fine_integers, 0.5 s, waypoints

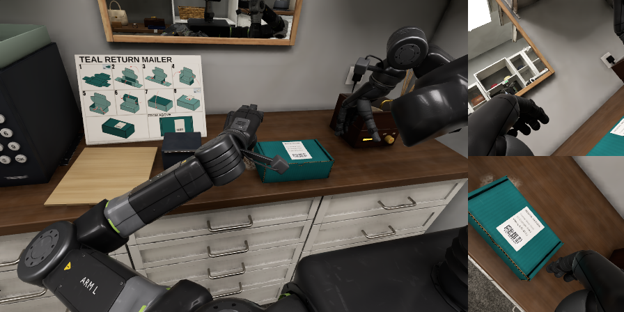R 452 -206 180, -36 -8 -93, 92 15 -37, 96, tips 15 -13 122, 21 105 124, 4 108 125, -12 108 121, -28 106 101. L 493 65 173, 62 -36 -70, -61 35 -71, 75, tips 15 -2 124, 21 -92 126, 4 -92 125, -13 -92 122, -27 -92 108. Base. Camera -16 250 485, 79 -21 -58, -22 -97 6
45165,-20572,18029,-18594,-22040,4388,9600,1471,-1314,12234,2093,10526,12436,409,10769,12462,-1241,10831,12097,-2801,10559,10145,49292,6547,17305,-12953,22413,-9455,7508,1470,-180,12402,2129,-9200,12559,367,-9177,12519,-1280,-9218,12206,-2734,-9169,10830,0,0,0

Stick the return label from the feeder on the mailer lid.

done
